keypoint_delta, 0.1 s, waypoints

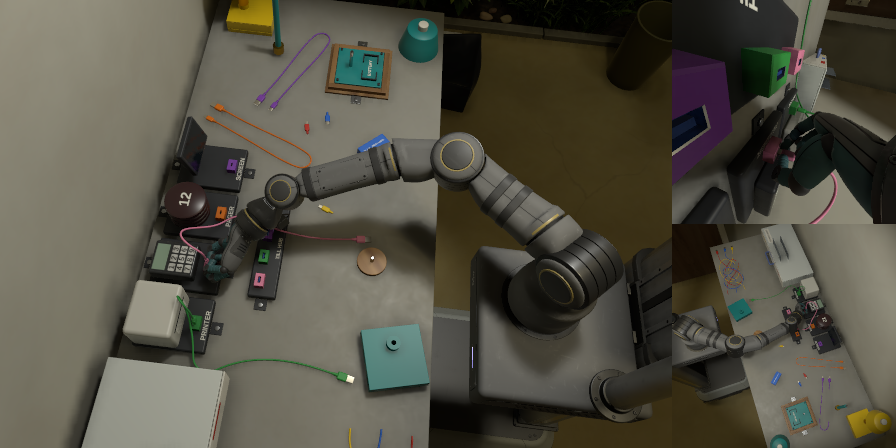R -213 1013 410, -82 57 5, -9 -4 -100, 0, tips 12 30 89, 16 48 91, 6 38 52. Base. Camera 1047, 4 90 44, 100 -4 0

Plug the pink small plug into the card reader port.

R500503500499500500499500500t499500500i500499500m500500501 B500500500
